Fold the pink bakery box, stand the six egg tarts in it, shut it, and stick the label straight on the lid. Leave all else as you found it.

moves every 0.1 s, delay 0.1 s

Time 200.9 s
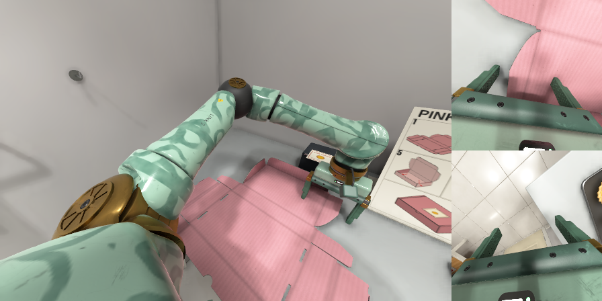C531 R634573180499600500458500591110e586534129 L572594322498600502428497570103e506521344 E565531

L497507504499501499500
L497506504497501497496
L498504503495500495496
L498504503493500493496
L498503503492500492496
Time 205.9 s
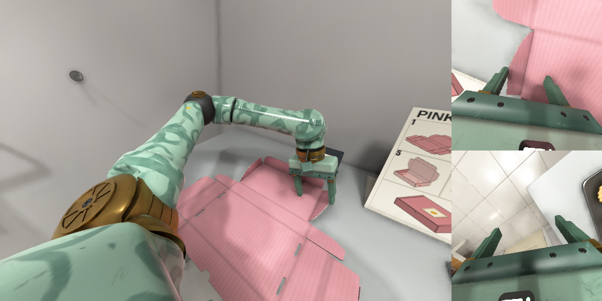C531 R634574180499600500458500591110e586534129 L566590328524595478432532566068e483530355 E565531

L498508502
L500507501500500501522
L500504501503499505500e510500498
L501500500507499508540
L501496500509499509540
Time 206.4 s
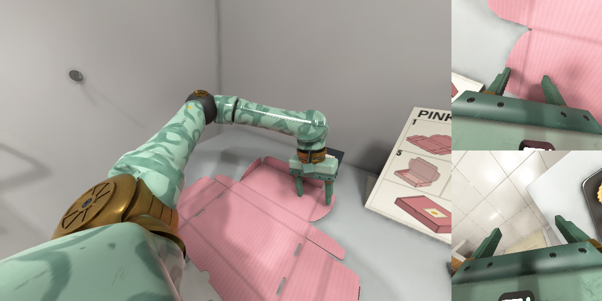C531 R634574180499600500458500591110e586534129 L566591328520596481431528566065e485529354 E565531

L500495500510499510536
L500500499511499511500
L501506499511500511500
L501509499507500508500
L500509499
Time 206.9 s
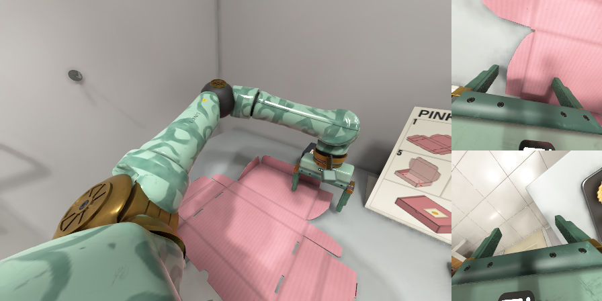C531 R634573180499600500458500591110e585534128 L566591328502600499427502568109e497522348 E565531

L499508500
L499507500
L500506500
L499507500500500500496
L498508501500500500500
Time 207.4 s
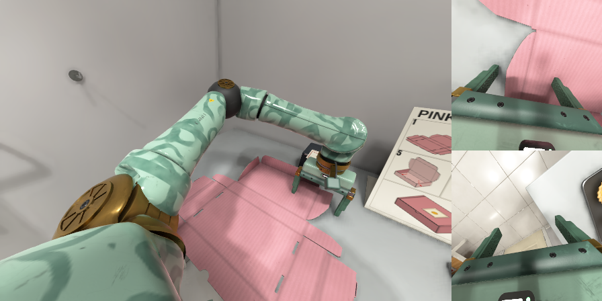C531 R634574180499600500458500591110e586534129 L567594328498600502427498568109e500522347 E565531

L498508501499500500496
L498508502
L498508502499500500496
hold
L499508501499500499496
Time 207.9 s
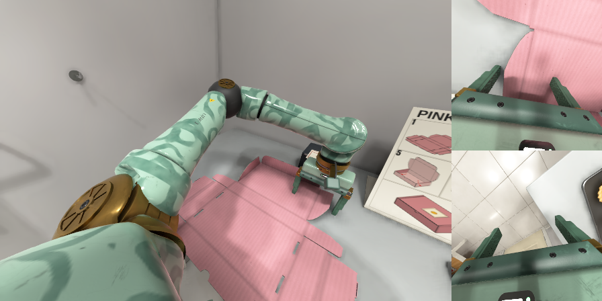C531 R634574180499600500458500591110e586534129 L566594328498600502427497568102e500522347 E565531

hold
L499508501499500500496
hold
L499508500499501499496
hold
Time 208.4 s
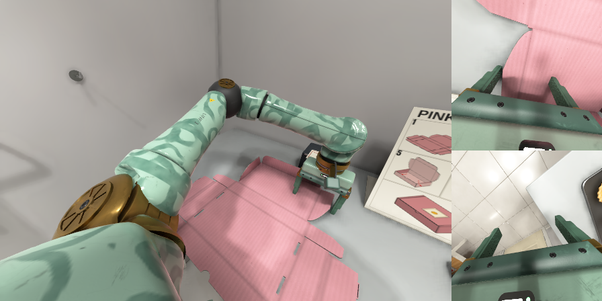C531 R634574180499600500458500591110e586534129 L566594328497600502427497568096e500522347 E565531

L499508500499500499496
hold
L500508500499500499496
hold
hold
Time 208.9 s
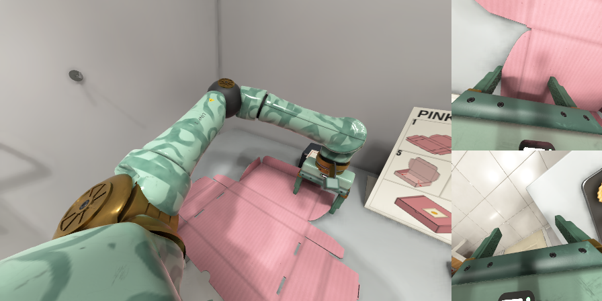C531 R634574180499600500458500591110e586534129 L566594328498600503427497568091e500522347 E565531

L499508500499500499495
hold
hold
L499508501
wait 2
L499506502495500495494e488512509
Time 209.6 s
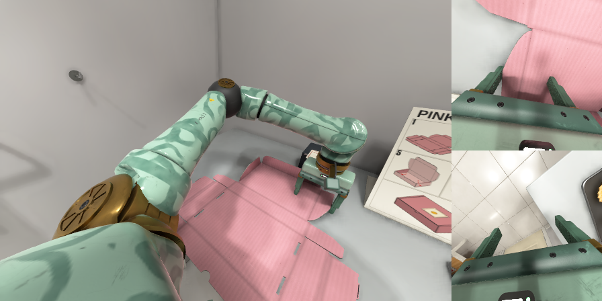C531 R634574180499600500458500591110e586534129 L566594328498600503427497568089e500522347 E565531

L499505504490499490500e475516515
L498503505487499486500e467522518
L497503506487499486494e465520516
L498506505490499490494e475517511
L499508504495499495494
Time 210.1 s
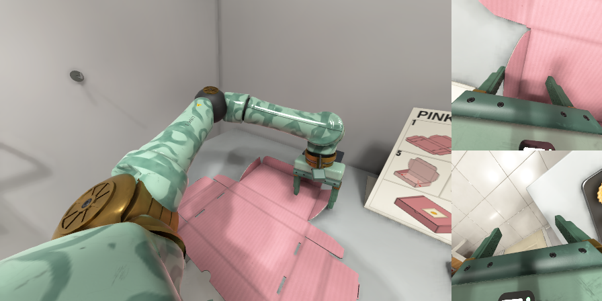C531 R634574180499600500458500591110e586534129 L566592329513598489428517567081e490528353 E565531

L500509503498499499494
L501510502
L502509501499500498494
L502509501499500498500
L502509500499500498496
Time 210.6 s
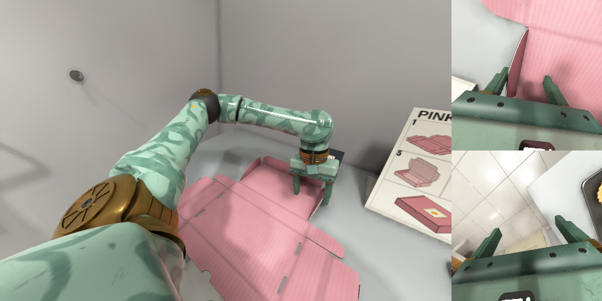C531 R634574180499600500458500591110e586534129 L565592330516598486428521566069e487529354 E565531

L502508500498500498500
L500506501494501494500
L498504503490501489493
L497504505489500487492
L497504505489500488493e471513506
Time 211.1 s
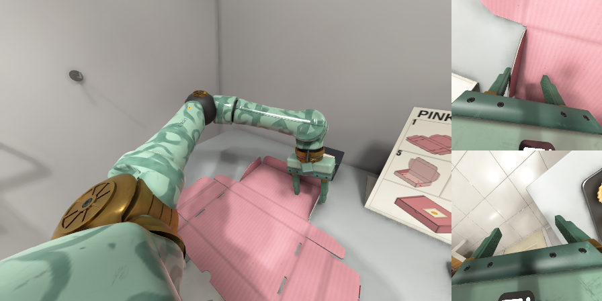C531 R634574180499600500458500591110e586534129 L564591331521596481429529564060e482531355 E565531

L496505505489500488500e473511504
L496505505489500488493e474511503
L495507506491500490500
L496508505494500494493
L496510505499500499500
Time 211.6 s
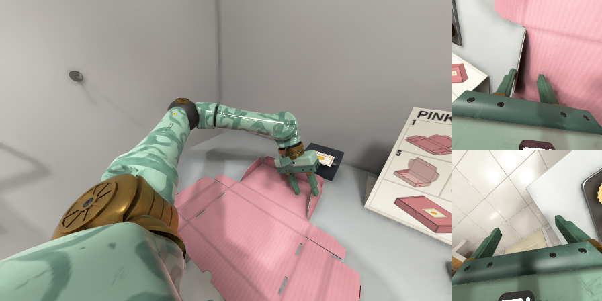C531 R634574180499600500458500591110e586534129 L563590332539585464437553557044e470536357 E565531

L497510503504500504493
L496512503509500510500
L497511502512500514493
L497513503518500521500
L498512502522500525500
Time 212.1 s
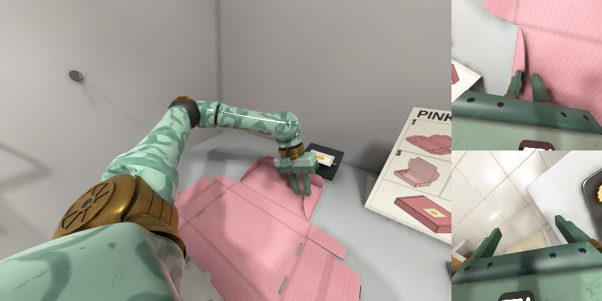C531 R634574180499600500458500591110e586534129 L561592333531591472433542561021e473533356 E565531

L498511502517500518500
Le516495495
hold
L498507502500500501500
hold
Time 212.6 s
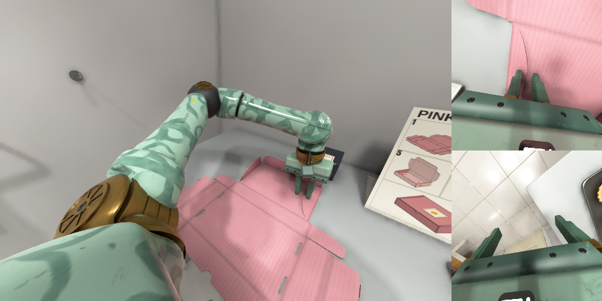C531 R634574180499600500458500591110e586534129 L561593334509599492427512567021e487524352 E565531

hold
L501504500488501487510
L503500498477501475524
L503498499477500475500
L501500500484500483518
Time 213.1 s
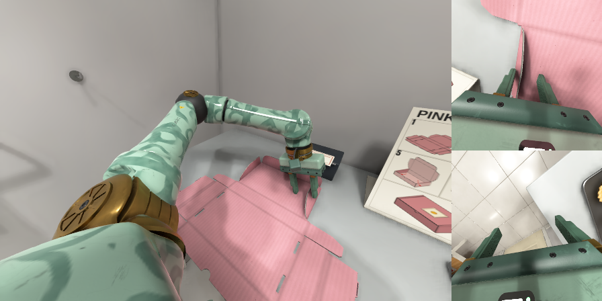C531 R634574180499600500458500591110e586534129 L562591333530591473433540562045e477530356 E565531

L504500497491500491500
L504504497497500497514
L507503495500499501500e509502500
L506501495503500504500
L505482496
